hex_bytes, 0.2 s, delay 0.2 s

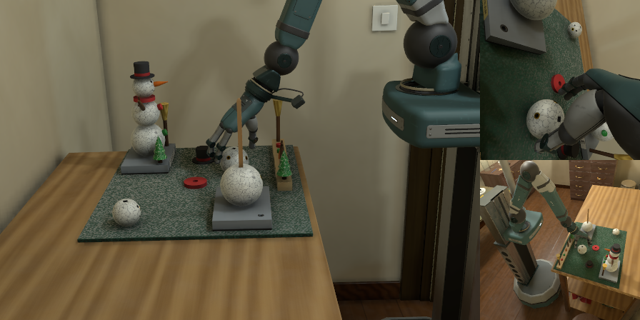R -27 448 1306, -13 93 34, -81 9 -57, 86, tips 15 -4 124, 21 97 125, 4 97 125. Base. Camera 517, -1 34 94, 100 3 0

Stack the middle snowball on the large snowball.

8137FD85F7BE7617B3199800800800800800800800800800800800800
